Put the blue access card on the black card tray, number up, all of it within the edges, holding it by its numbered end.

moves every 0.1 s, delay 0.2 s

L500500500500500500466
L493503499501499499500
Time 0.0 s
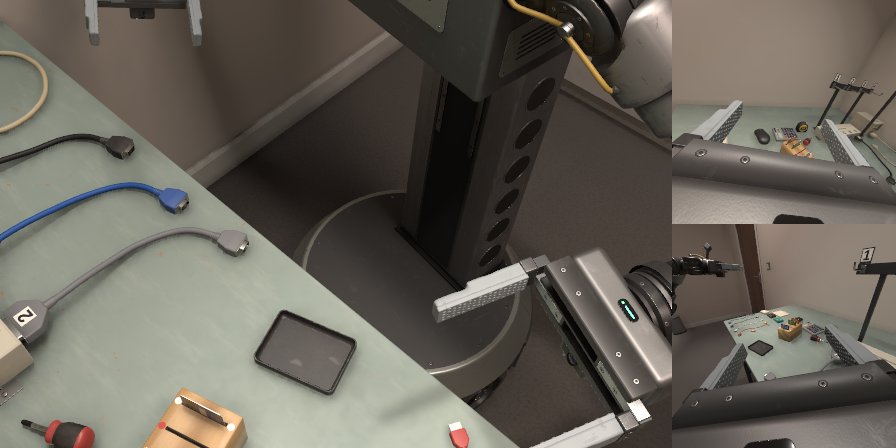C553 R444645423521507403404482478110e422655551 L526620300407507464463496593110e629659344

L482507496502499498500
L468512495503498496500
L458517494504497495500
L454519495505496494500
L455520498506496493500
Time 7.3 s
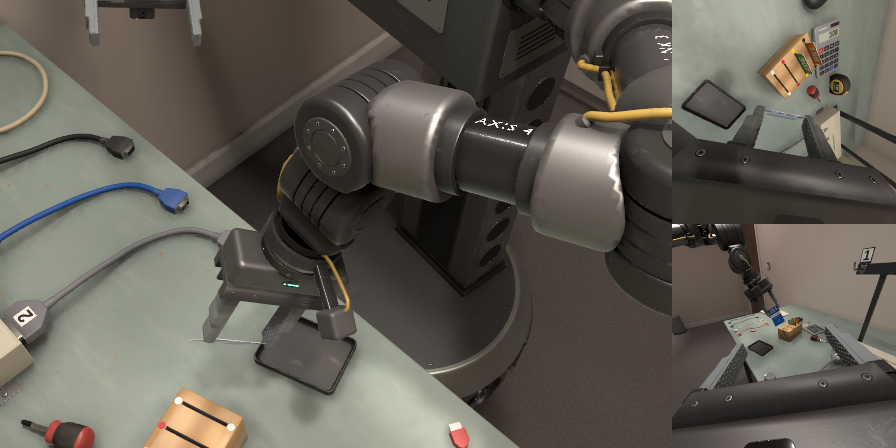C553 R444645423521507403404482478110e422656551 L478665333455588484414452482053e554583310

L516513511515490506500
L516515511515490505500
L516516511516490504500e529519497
L516517511516490504500
L516517511516490504500
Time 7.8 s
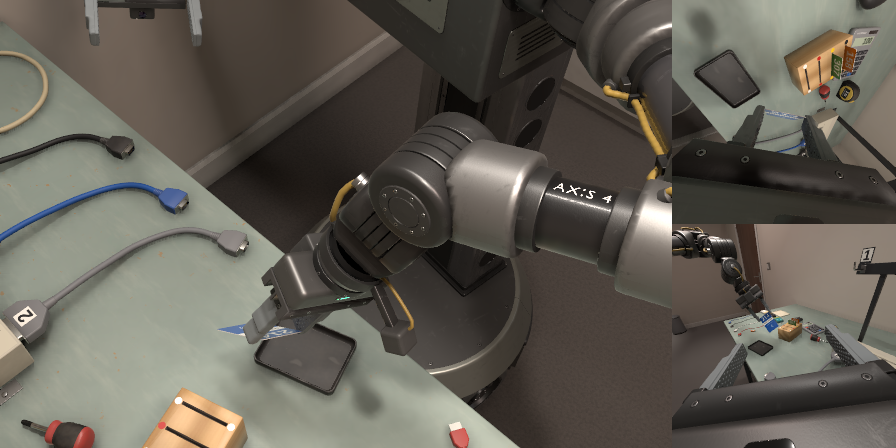C553 R444645423521507403404482478110e422656551 L486672339447585497425453453053e569594306

L515518510516490504500
L513519509516490503500
L512520508516490502500
L511521508517491502500
L510521507517491501500
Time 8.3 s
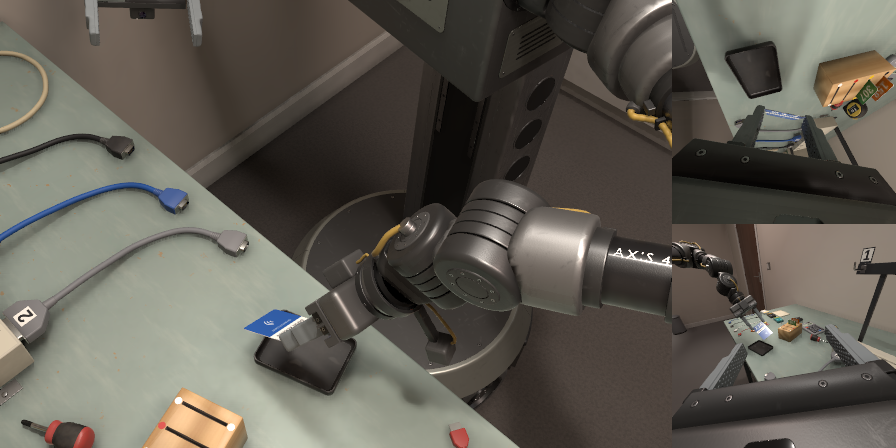C553 R444645423521507403404482478110e422655551 L494681344442580511439465429053e585605306

L509521506517491501500
L507520504517491501500
L505520503516492500500
L503518502514494500500
L501514501510495500500
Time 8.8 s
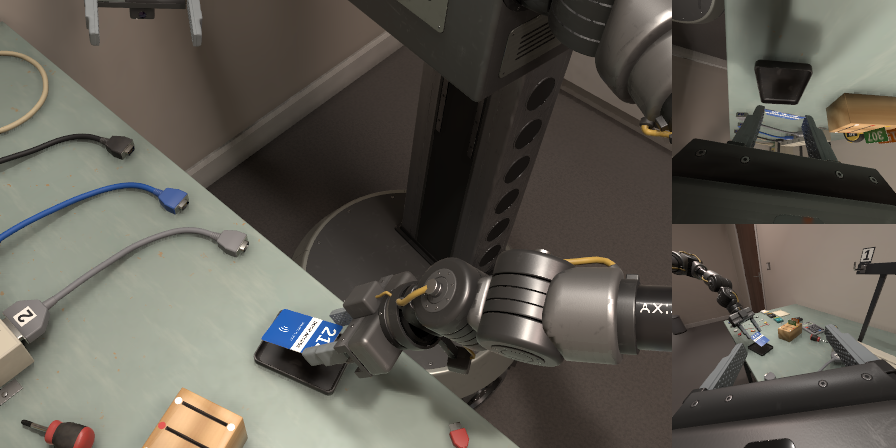C553 R444645423521507403404482478110e422655551 L498692347437574524453489413053e595614308

L501507500506497500500
hold
hold
hold
L499505500
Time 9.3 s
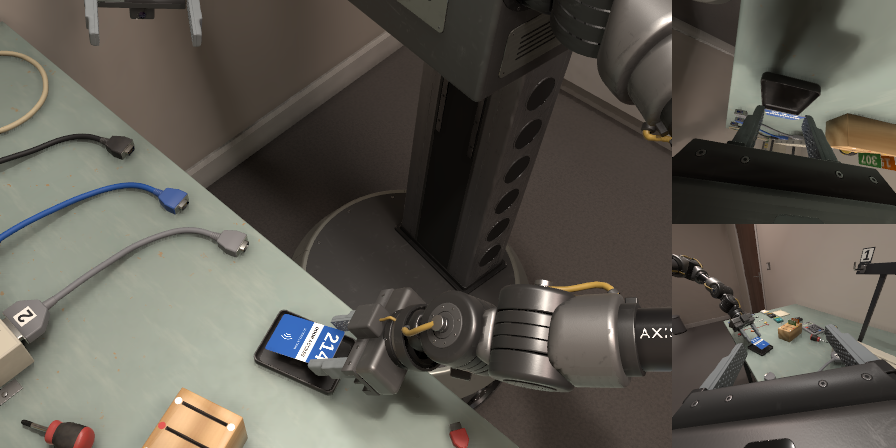C553 R444645423521507403404482478110e422655551 L499697347436570530458500409053e596618309

L500510500
L500513500499501500500
L500512500
L500509500
L500506500
Le495498499
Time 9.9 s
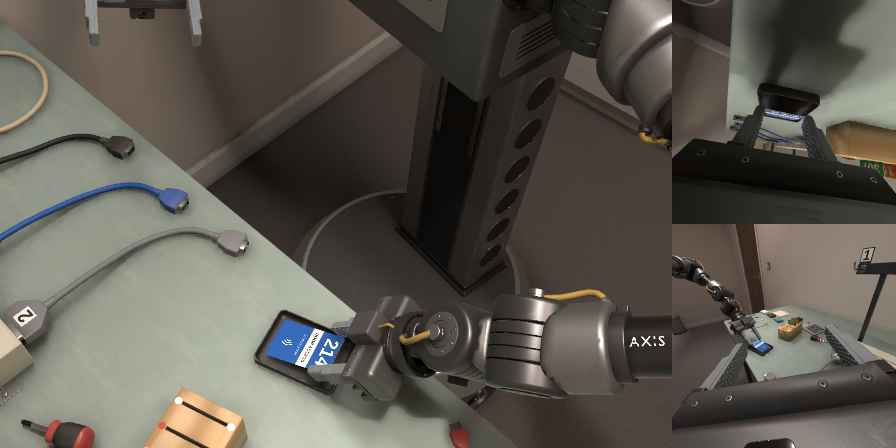C553 R444645423521507403404482478110e422656551 L499702347436571530457500410053e594620309

hold
L500500500
hold
hold
L500500500500500499513
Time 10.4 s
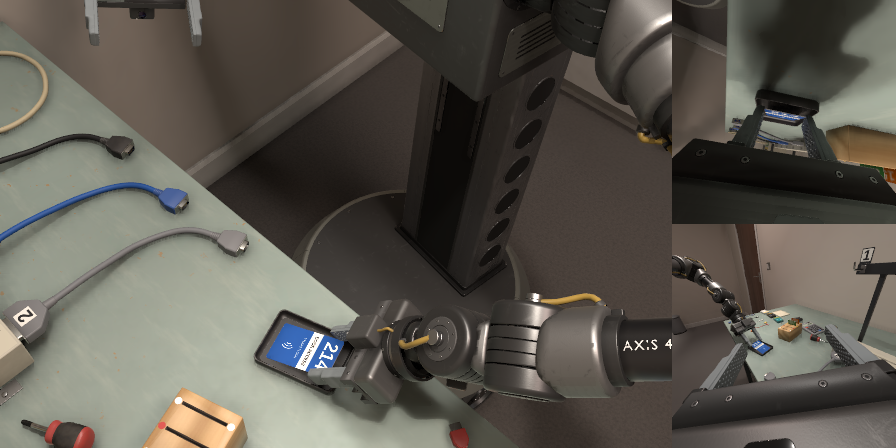C553 R444645423521507403404482478110e422655551 L499703347436571530457500410053e593620308

hold
L500500500500500500500
hold
hold
hold
L501495500500500499540
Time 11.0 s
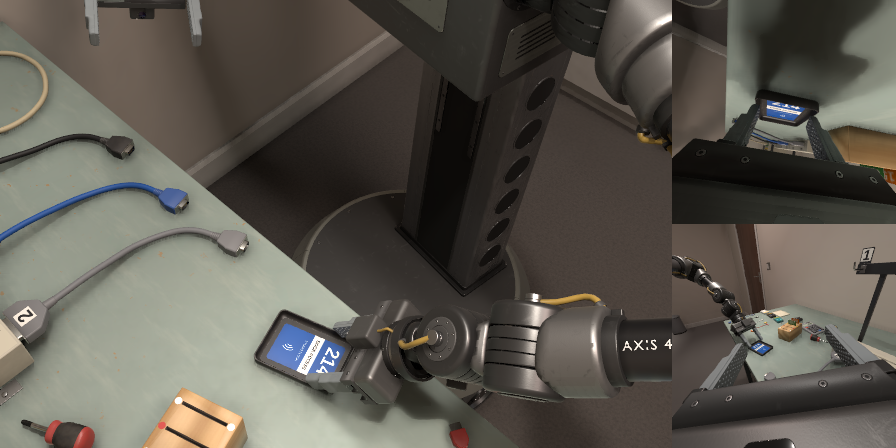C553 R444645423521507403404482478110e422655551 L499703347436571530457500410066e593620308

L502488499498500497540
L504478498497500494530
L506469497496500491500
L507464496496500490500
L508462496495500489500
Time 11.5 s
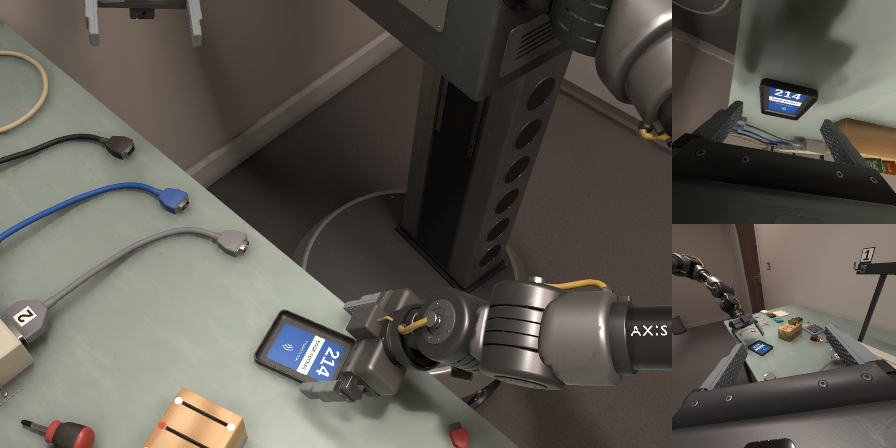C553 R444645423521507403404482478110e422655551 L500697347441575528457500410110e594616308

L508465496495500490500
L507472497496500492500
L505481497497500494500
L502491498
hold
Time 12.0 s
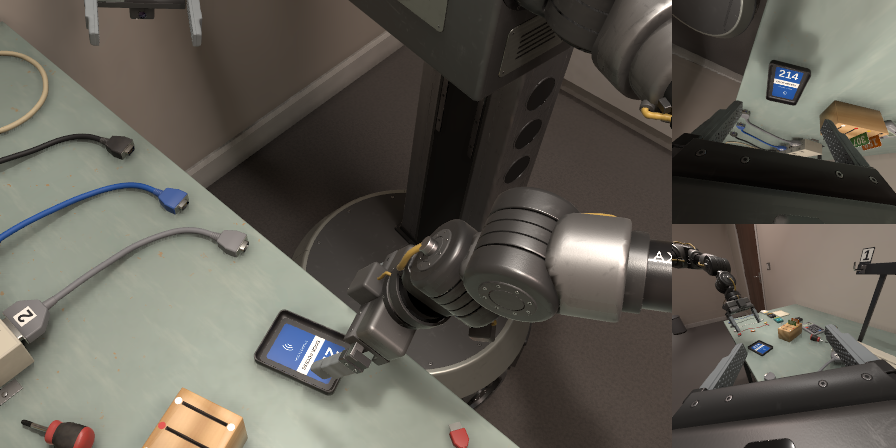C553 R444645423521507403404482478110e422655551 L504680345453586522457500409110e592605308

hold
hold
hold
hold
hold
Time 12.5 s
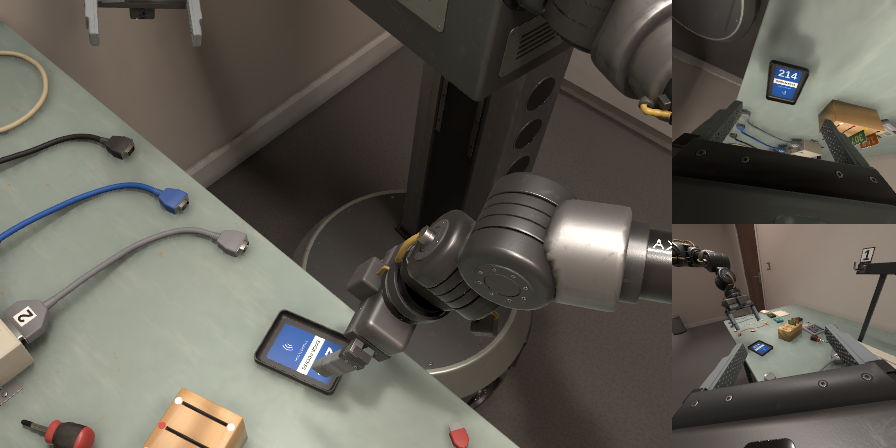C553 R444645423521507403404482478110e422655551 L504679344455587521457500410110e591603308

hold
hold
hold
hold
hold
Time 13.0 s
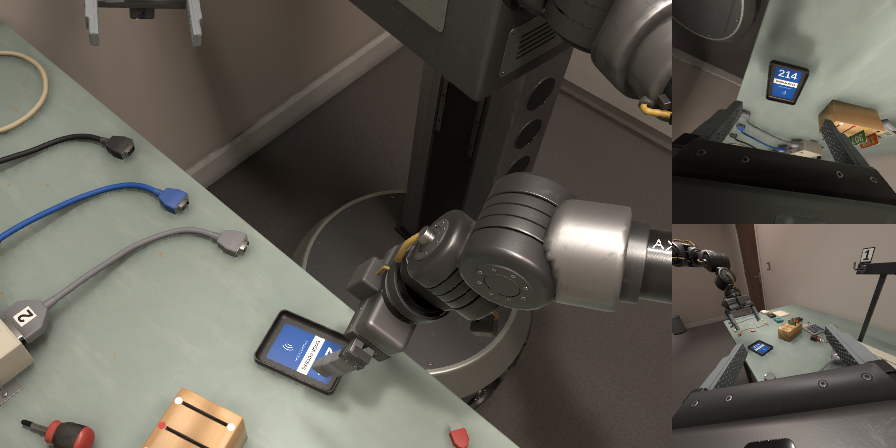C553 R444645423521507403404482478110e422655551 L504679344455587521457500410110e591603308

done
